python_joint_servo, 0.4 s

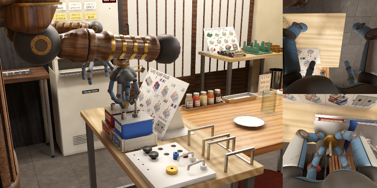R joints -2 83 -94 94 82 -87 -133, 521 233 147, 0 0 -100, -65 -76 0, 54, tips 0 -37 179, 37 -1 179, 0 37 179, -36 0 179. L joints 93 87 -93 116 86 -88 -23, 498 570 194, 1 -1 -100, -70 71 -1, 176, tips 0 98 179, 97 0 179, 0 -98 179, -98 0 179. Torso joints 324. Base. Camera -26 -1191 639, 39 87 -29, 91 -42 -2
right.servo_j([-0.034, 1.443, -1.638, 1.642, 1.431, -1.511, -2.324])
right.gripper.move(0.054)
right.move_thumb(0.000, -0.037, 0.179)
right.move_index(0.037, -0.001, 0.179)
right.move_middle(0.000, 0.037, 0.179)
right.move_ring(-0.036, 0.000, 0.179)
left.servo_j([1.631, 1.517, -1.628, 2.019, 1.505, -1.530, -0.406])
left.gripper.move(0.176)
left.move_thumb(0.000, 0.098, 0.179)
left.move_index(0.097, 0.000, 0.179)
left.move_middle(0.000, -0.098, 0.179)
left.move_ring(-0.098, 0.000, 0.179)
torso.move(0.324)
base.move(0.000, 0.000, 0.000)

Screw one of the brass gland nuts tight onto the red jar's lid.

right.servo_j([-0.037, 1.458, -1.661, 1.639, 1.446, -1.489, -2.911])
right.gripper.move(0.051)
right.move_thumb(0.000, -0.037, 0.180)
right.move_index(0.036, 0.000, 0.179)
right.move_middle(0.000, 0.036, 0.179)
right.move_ring(-0.036, 0.000, 0.180)
left.servo_j([1.631, 1.519, -1.625, 2.019, 1.507, -1.531, -0.406])
left.move_index(0.098, 0.000, 0.179)
left.move_middle(0.001, -0.098, 0.179)
left.move_ring(-0.098, 0.001, 0.179)
torso.move(0.322)
